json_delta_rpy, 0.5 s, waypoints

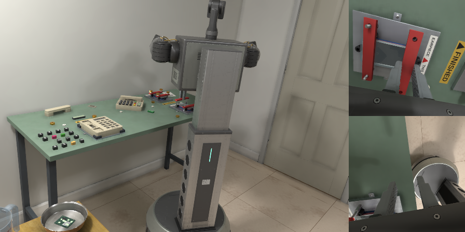R 418 -229 96, 0 0 -100, -82 -58 0, 38. L 480 -17 81, 1 0 -100, 86 51 1, 20. Base. Camera -1465 615 692, 90 -27 -35, -25 -96 10

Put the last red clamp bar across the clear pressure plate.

{"right": {"position": {"x": -0.1, "y": -0.6, "z": -0.2}}, "left": {"position": {"x": 0.5, "y": 0.2, "z": -4.1}, "grip": 0.09}, "base": {"forward": 0.1, "left": 0.0, "turn_left": 0.0}}
